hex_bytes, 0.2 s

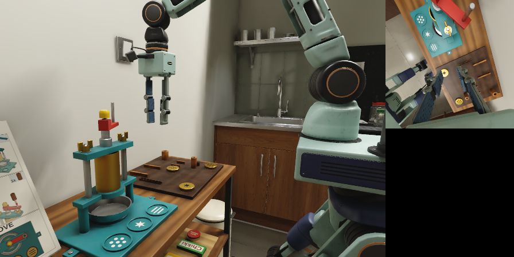R -105 83 693, -1 100 -1, -83 0 55, 40. Base. Camera 339, 0 17 99, 100 -1 0

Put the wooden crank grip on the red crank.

5DD83F8F7800800800B54800800800
